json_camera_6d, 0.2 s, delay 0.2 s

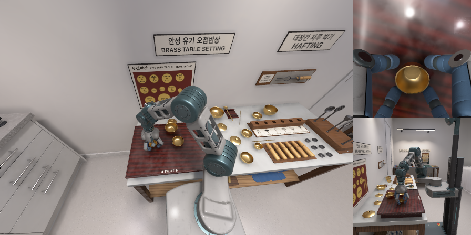R -157 174 785, 0 69 72, -91 -30 29, 61, tips 0 -41 157, 40 0 157, 0 39 157, -40 0 157. Base. Camera 782, 0 -69 -72
{"arm": {"position": [-0.157, 0.174, 0.785], "rotation": [-0.414, 0.657, -0.630, -0.910, -0.298, 0.288], "gripper": 0.061, "thumb": [0.000, -0.041, 0.157], "index": [0.040, 0.000, 0.157], "middle": [0.000, 0.039, 0.157], "ring": [-0.040, 0.000, 0.157]}, "base": [0.000, 0.000, 0.000]}

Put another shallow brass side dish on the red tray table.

{"arm": {"position": [-0.146, 0.152, 0.765], "rotation": [-0.422, 0.654, -0.627, -0.906, -0.304, 0.293], "gripper": 0.064, "thumb": [0.000, -0.041, 0.158], "index": [0.041, 0.000, 0.157], "middle": [0.000, 0.041, 0.158], "ring": [-0.042, 0.000, 0.157]}, "base": [0.000, 0.000, 0.000]}
